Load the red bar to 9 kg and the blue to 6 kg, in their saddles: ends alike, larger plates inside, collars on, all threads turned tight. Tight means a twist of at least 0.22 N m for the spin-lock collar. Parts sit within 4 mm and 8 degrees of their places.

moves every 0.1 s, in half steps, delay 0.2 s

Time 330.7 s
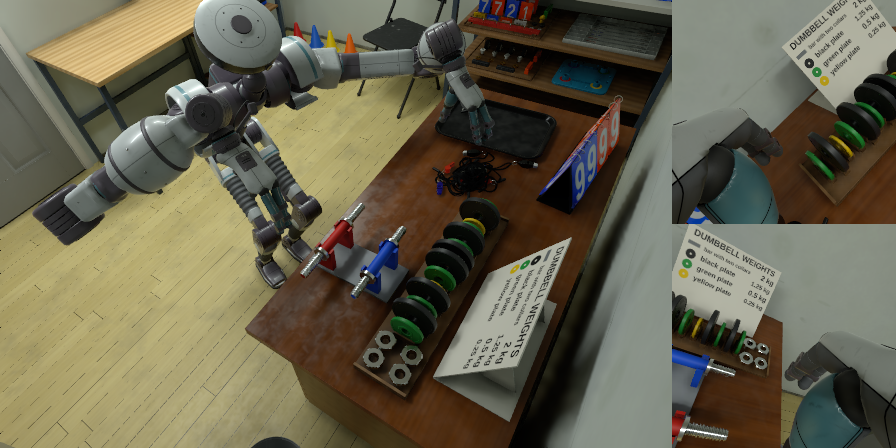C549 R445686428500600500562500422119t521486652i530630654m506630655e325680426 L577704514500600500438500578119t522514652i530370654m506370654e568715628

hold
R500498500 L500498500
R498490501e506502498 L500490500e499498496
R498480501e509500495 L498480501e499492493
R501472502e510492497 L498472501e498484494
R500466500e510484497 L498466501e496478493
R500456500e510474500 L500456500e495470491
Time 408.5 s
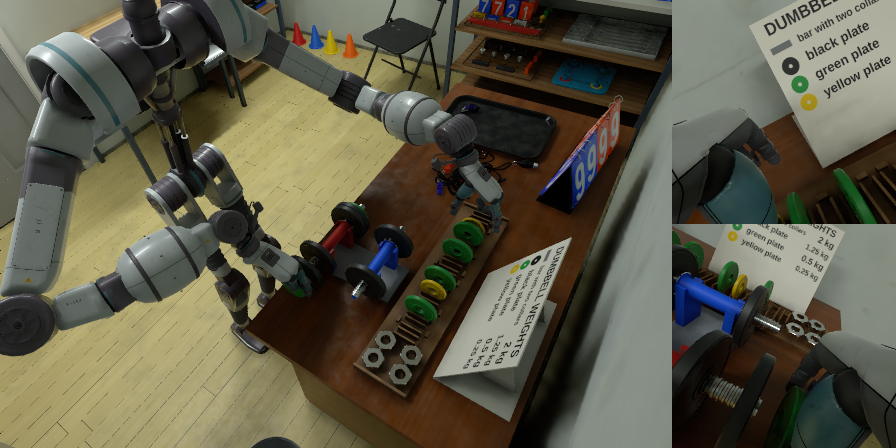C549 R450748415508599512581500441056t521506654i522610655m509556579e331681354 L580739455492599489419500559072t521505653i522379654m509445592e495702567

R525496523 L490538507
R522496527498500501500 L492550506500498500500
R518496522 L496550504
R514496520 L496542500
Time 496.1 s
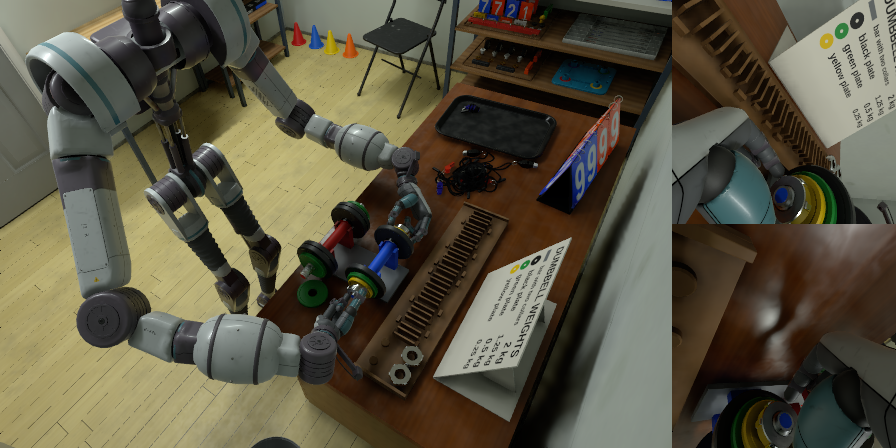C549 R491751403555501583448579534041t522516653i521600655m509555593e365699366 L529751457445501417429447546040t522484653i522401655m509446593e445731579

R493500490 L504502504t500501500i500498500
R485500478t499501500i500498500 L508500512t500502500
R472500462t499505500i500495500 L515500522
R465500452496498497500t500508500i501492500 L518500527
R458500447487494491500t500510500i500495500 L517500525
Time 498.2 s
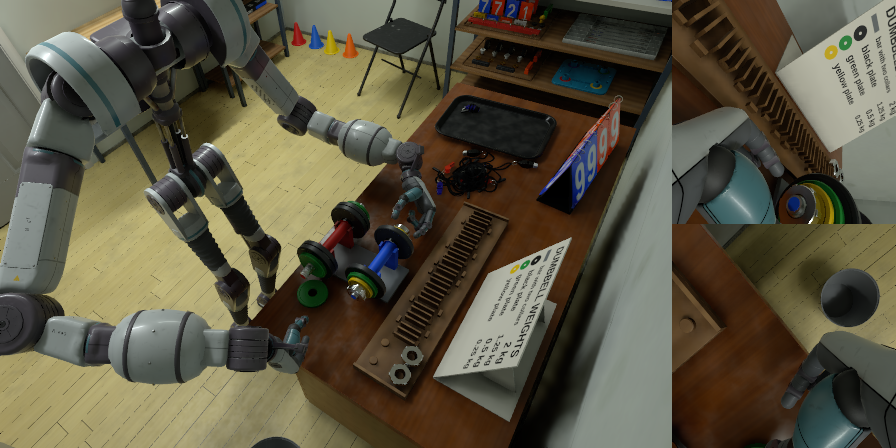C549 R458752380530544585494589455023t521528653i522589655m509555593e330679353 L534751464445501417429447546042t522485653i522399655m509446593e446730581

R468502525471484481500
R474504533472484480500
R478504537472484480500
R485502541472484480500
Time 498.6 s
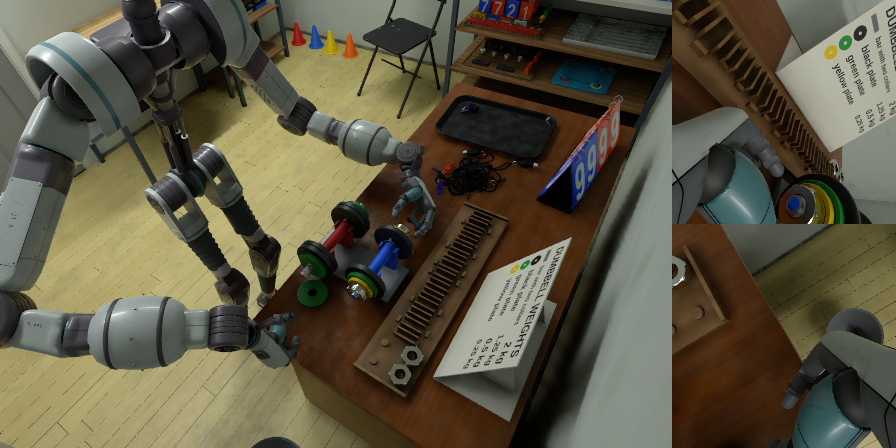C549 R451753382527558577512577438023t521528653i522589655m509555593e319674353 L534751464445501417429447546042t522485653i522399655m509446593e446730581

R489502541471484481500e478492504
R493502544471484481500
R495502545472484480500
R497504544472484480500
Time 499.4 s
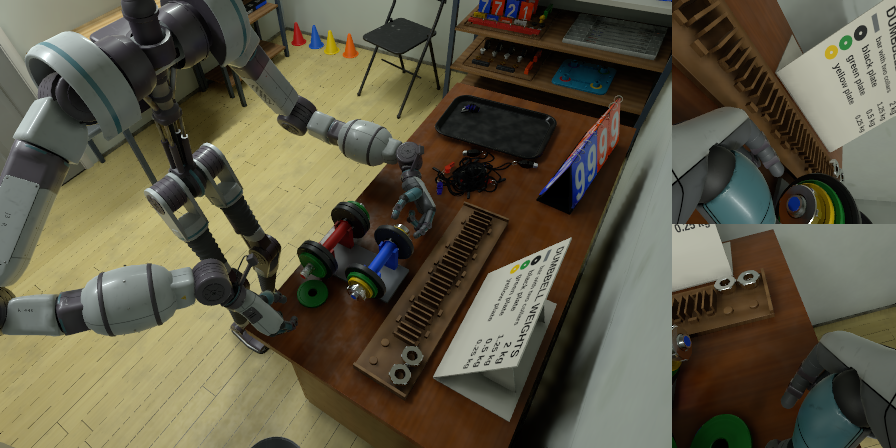C549 R446755399530579553548535420023t521528653i522589655m509555593e309676357 L534751464445501417429447546042t522485653i522399655m509446593e446730581

R503504547472484480500
R506504553473486482500
R508504556477488485500e503544528
R509504549486492489500
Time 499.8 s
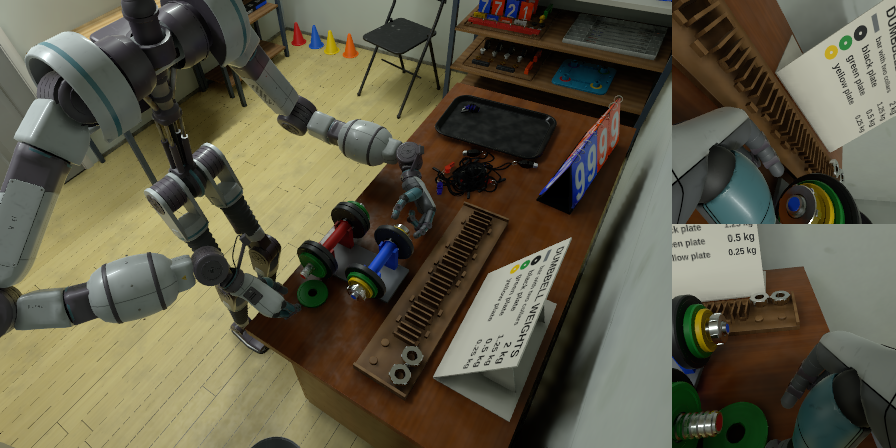C549 R447755407535583542560514421023t521528653i522589655m509555593e308681361 L534751464445501417429446546042t522485653i522399655m509446593e446730581

R509502536493496495500
R507502519
hold
hold
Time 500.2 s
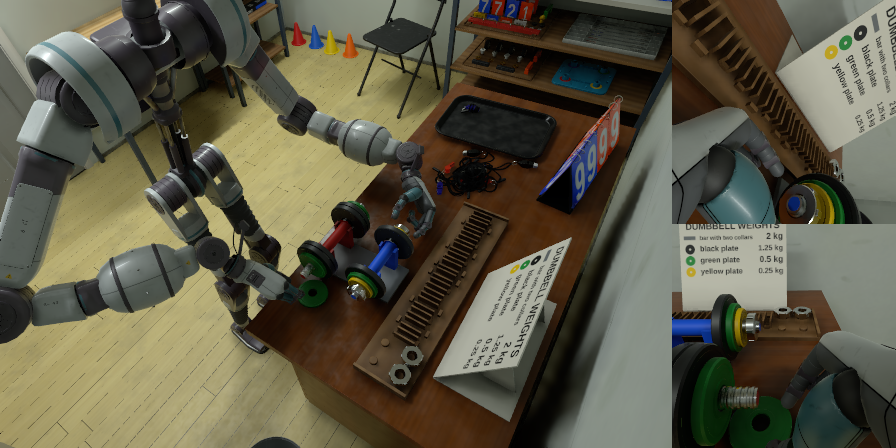C549 R449756417540585535566500425023t521528653i522589655m509555593e308689366 L534751464445501417429447546042t522485653i522399655m509446593e446730581

hold
Re503492492
Re513482480
Re521472470
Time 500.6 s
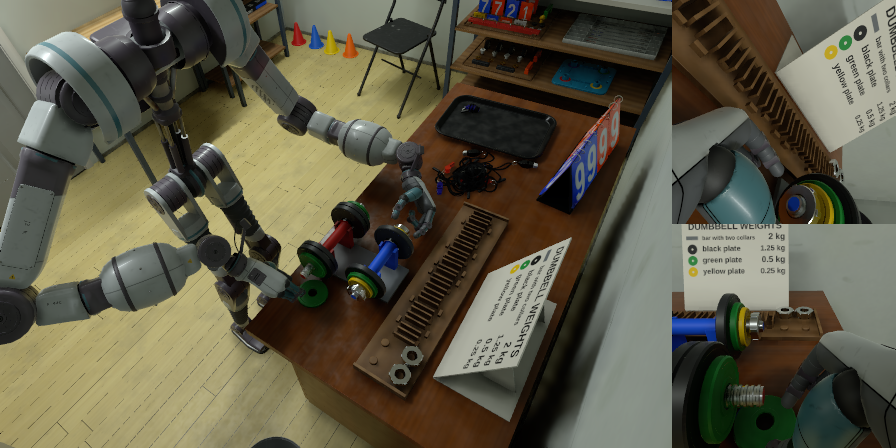C549 R449756418539585535566500425023t521528653i522589655m509555593e309689366 L534751464445501417429447546042t522485653i522399655m509446593e446730581

Re523472471
Re523472473
Re523472473
Re524472472
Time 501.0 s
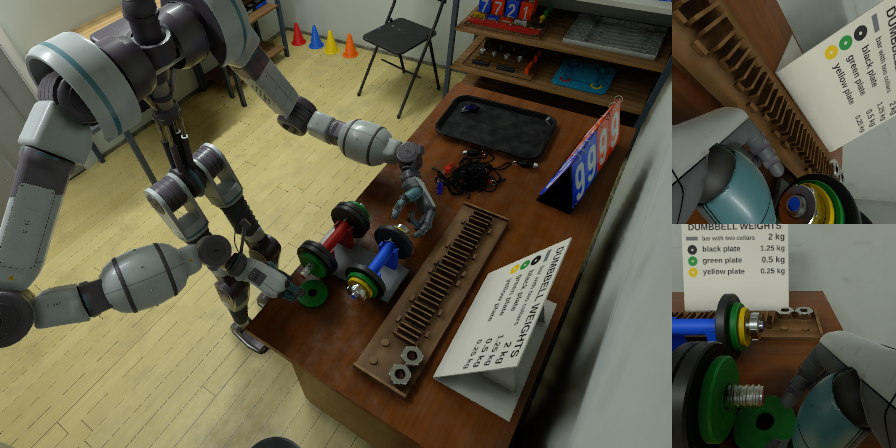C549 R450756418540585535566500424023t521528653i522589655m509555593e313685362 L534751464445501417429446546042t522485653i522399655m509446593e446730581

Re525472474
Re524474477
R500498500e524472477
Re525474479
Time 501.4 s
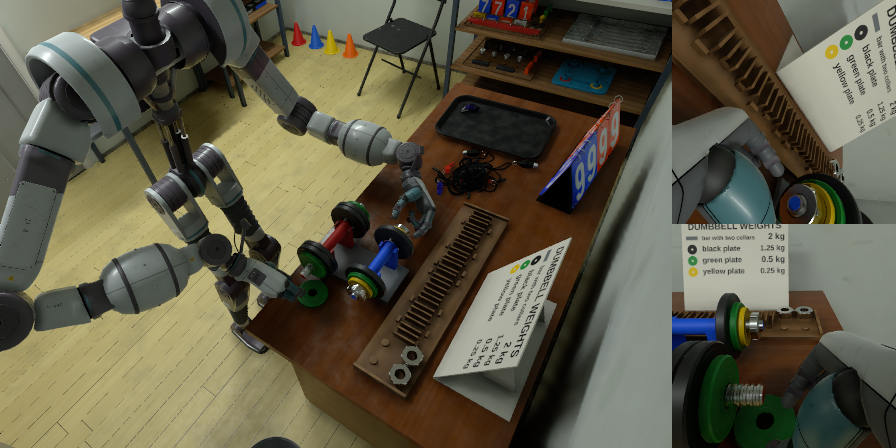C549 R449756418540585535566500425023t521528653i522589655m509555593e318680357 L534751464445501417429446546042t522485653i522399655m509446593e446730581

Re525474479
Re526474480
Re528474480
Re529472481
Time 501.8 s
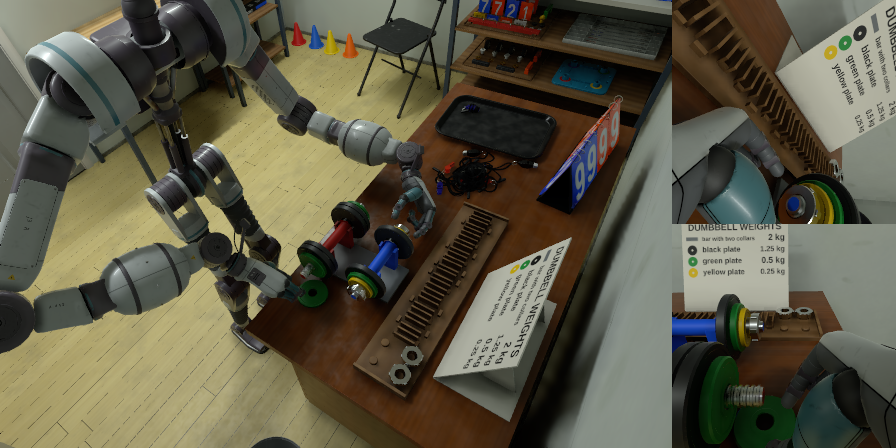C549 R449756418540585535566500425023t521528653i522589655m509555593e323675353 L534751464445501417429447546042t522485653i522399655m509446593e446730581

Re529474481
Re530474483
Re530474483
Re525478488
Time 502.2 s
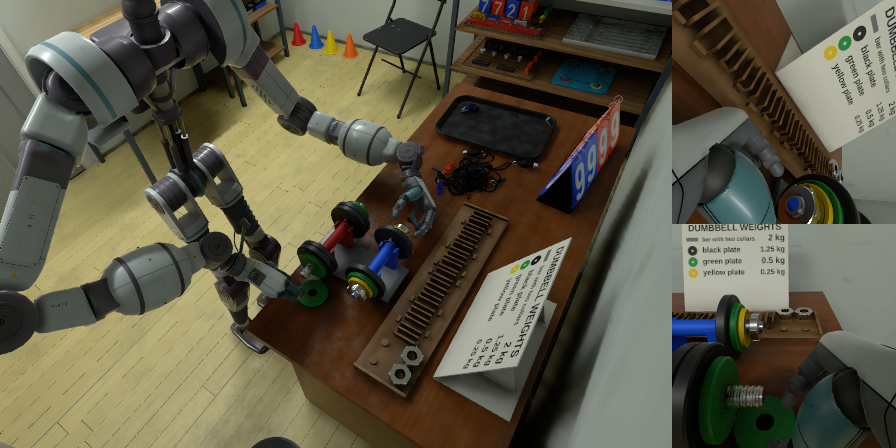C549 R449756418540585535566500425023t521528653i522589655m509555593e328669349 L534751464445501417429447546042t522485653i522399655m509446593e446730581

hold
hold
hold
R500502500
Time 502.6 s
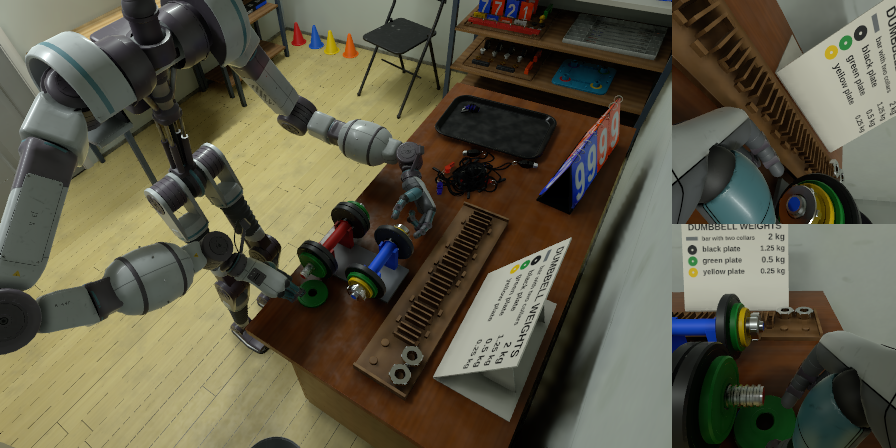C549 R449756418540585535566500425023t521528653i522589655m509555593e333665346 L534751464445501417429446546042t522485653i522399655m509446593e446730581

R503508505501500497500
R505518511503500496500
R509530518505498493500
R512536521505498493500
R513534518504500496500e520528508
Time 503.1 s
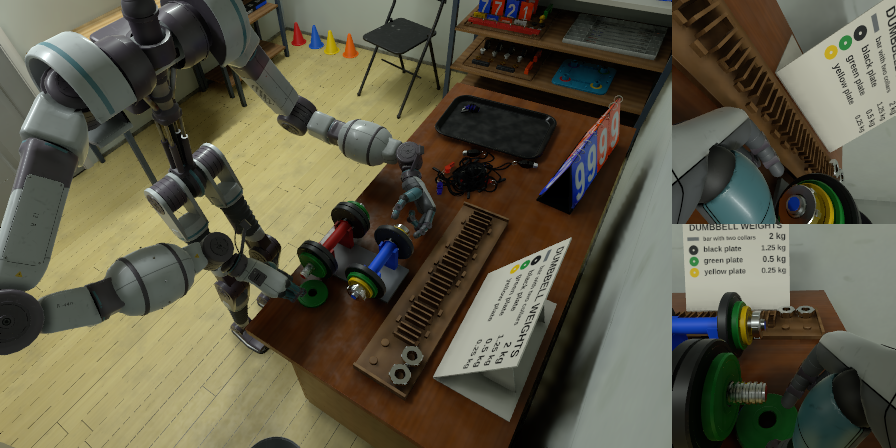C549 R450758419541584535566500425023t521528653i522589655m509555593e334667347 L534751464445501417429446546042t522485653i522399655m509446593e446730581

R513524513
R512520510
R509518509
R507516505
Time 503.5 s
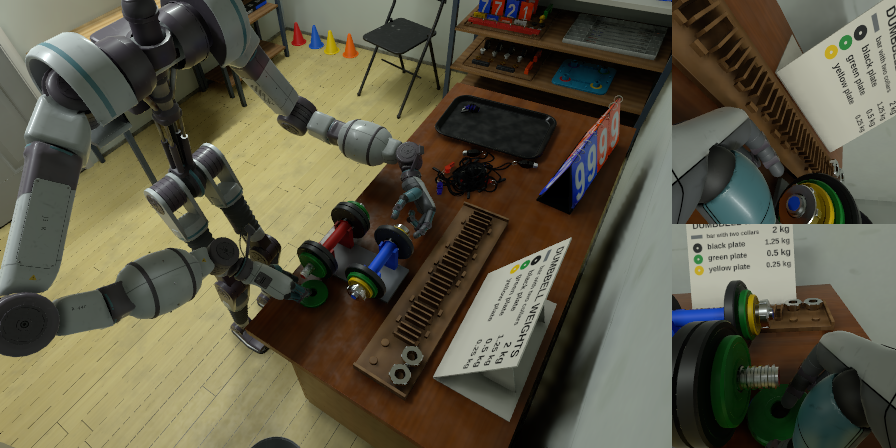C549 R453764423543582538566500425023t521528653i522589655m509555593e337673349 L533751464445502417429446546042t522485653i522399655m509446593e446730581

R507514505
hold
hold
hold
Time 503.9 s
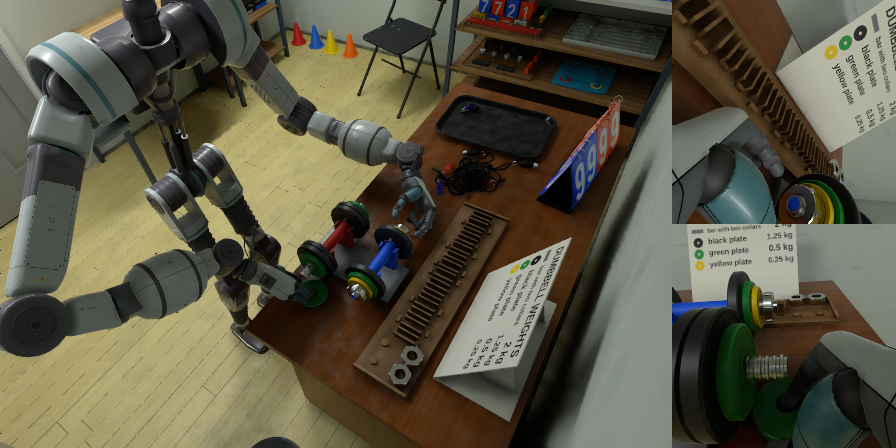C549 R454768424543582538566500425023t521528653i522589655m509555593e339676350 L534751464445501417429447546042t522485653i522399655m509446593e446730581

Rt500503500i500497500
Rt500505500i500496500
Ri500496500
Rt500504500i501496500
Rt500503500i501496500
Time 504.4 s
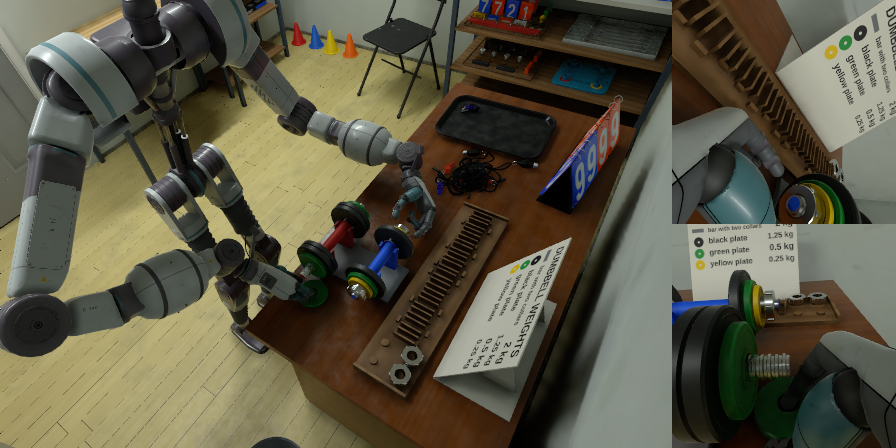C549 R455768424543582538566500425020t521530653i522586655m509555593e339676350 L534751464445501417429447546042t522485653i522399655m509446593e446730581

Rt500503500i501496500
Rt500498500i500499500
Rt501511497i501489497m500500498
Rt502524493i503477493m500499496
Rt503534488i505468488
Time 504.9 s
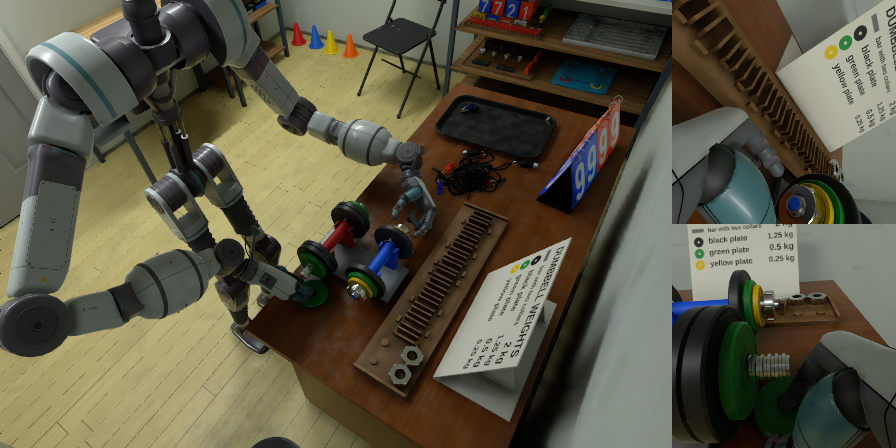C549 R455768424543582538566500425015t522533653i523582655m509555593e339676350 L534751464445501417429447546042t522485653i522399655m509446593e446730581

Rt502526491i504476491m500500496
Rt501519494i504480493m500500496
Rt501520493i504479492m500500496
Rt501521493m500500496
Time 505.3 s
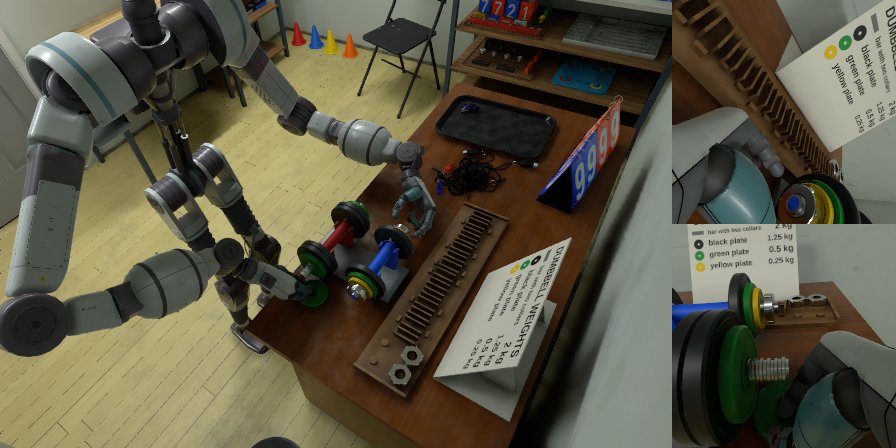C549 R455767424544582538566500425001t523542651i524575653m509554589e339676350 L533751464445501417429447546042t522485653i522399655m509446593e446730581

Rt500521492i503478491m500500496
Rt500522491i503477490
Ri503476490m500501497
Rt501523490i504475489
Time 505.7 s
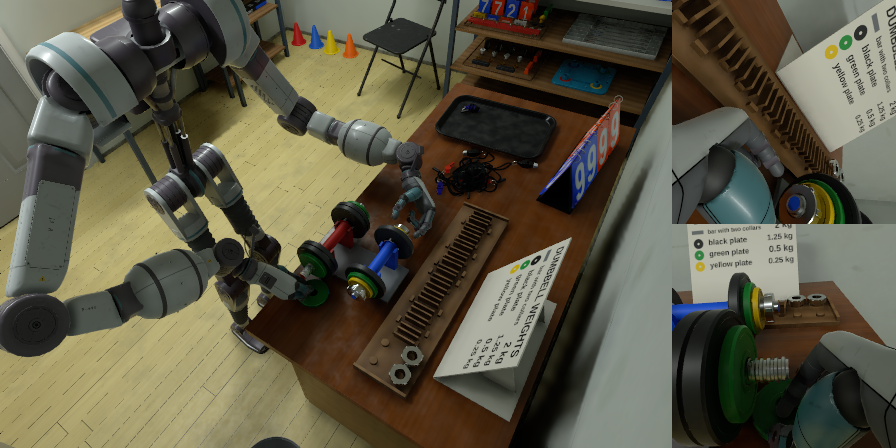C549 R455767424544582538566500425001t524543651i525574653m509554583e339676350 L533751464445501417429446546042t522485653i522399655m509446593e446730581

hold
Rt501525489i504474488
R502508495t500525489i502473487m500500499
R500508482t502526489i504472487
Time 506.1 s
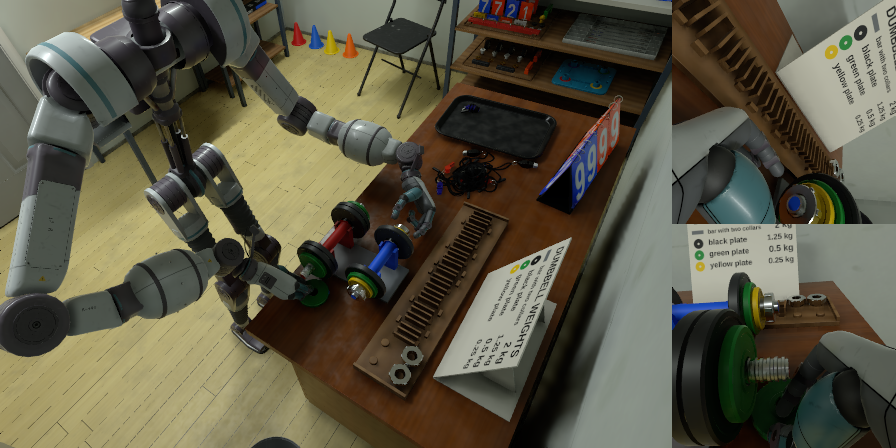C549 R455767424543582538566500425001t525544651i527574654m509555581e339676350 L533751464445501417429446546042t522485653i522399655m509446593e446730581

R500508464
R502506445t500528488i500472486e486474489
R500510433e481468489
R502508428e479470490
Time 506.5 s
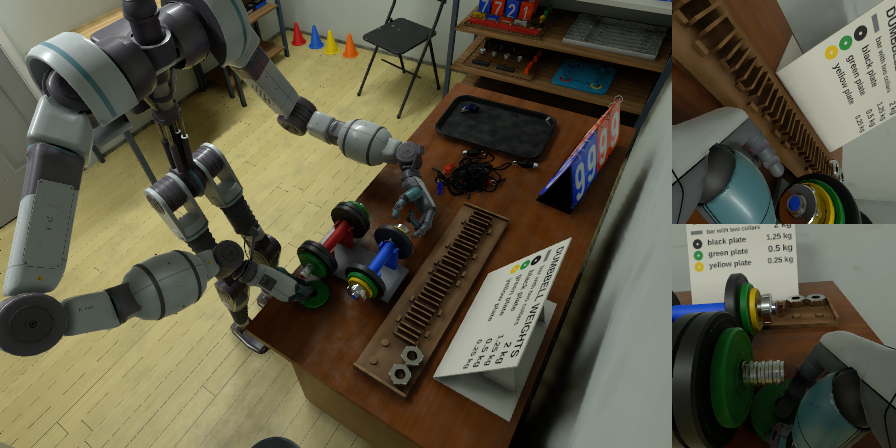C549 R455767422543581539566500425002t524542651i524573653m509555580e338674350 L533751464445501417429447546042t522485653i522399655m509446593e446730581

R505506433498504501500e485478492
R507506443496508502500e495488494 L500504500
R508506458494512505500
R509506469493516508500
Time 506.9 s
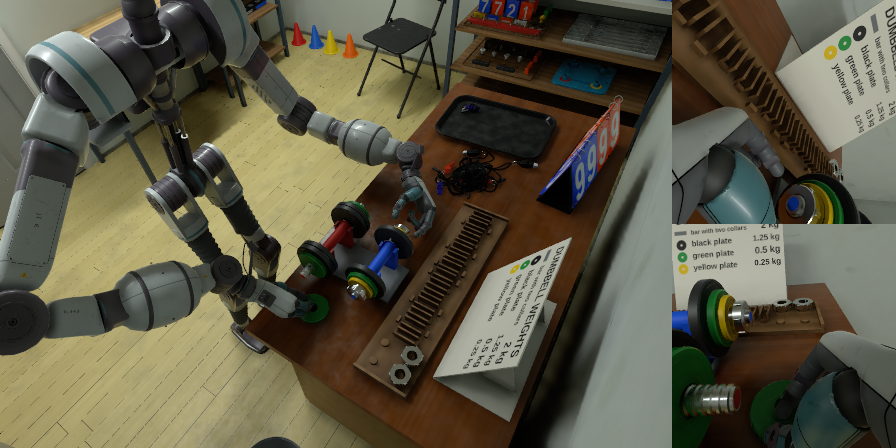C549 R456767409543581539566500425002t527541652i526571652m509555580e334668347 L533751464445501417429446546042t522485653i522399655m509446593e446730581

R511506477491518509500
R510506484491518509500
R510506488492516511500
R507506492490516512500
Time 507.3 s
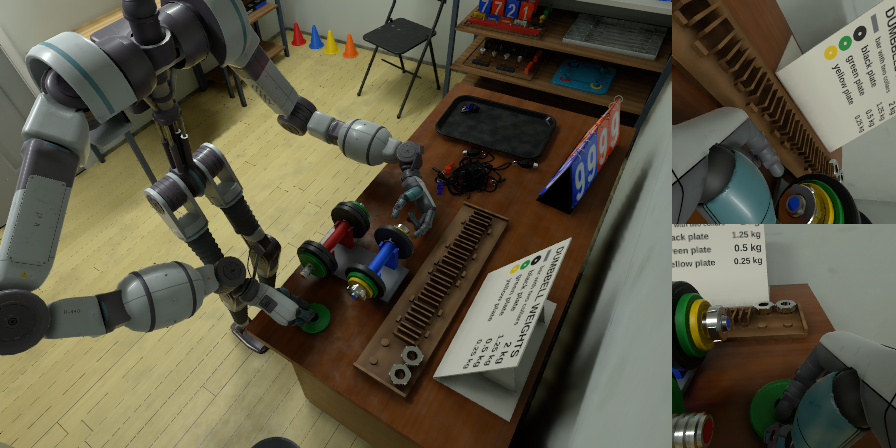C549 R457767403543585531559501419002t527541652i526571652m509555580e337668347 L534751464445501417429447546042t522485653i522399655m509446593e446730581

R510506493490516512500
R511506495492516511500
R511506495492516511500e543512506
R512506496493516512500
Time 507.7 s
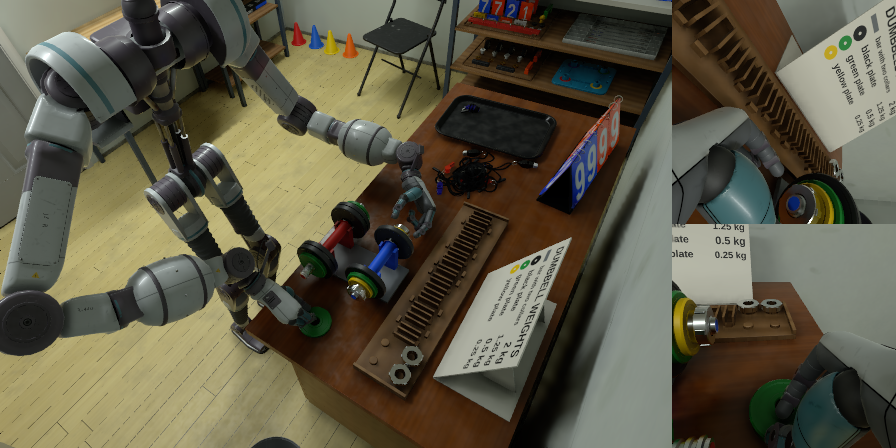C549 R459767401539589523549501413002t526541652i526572653m509555580e342670347 L533751464445501417429447546042t522485653i522399655m509446593e446730581

R512508496491516513500
R512508496493514512500
R510508497493514512500
R512508496494516514500
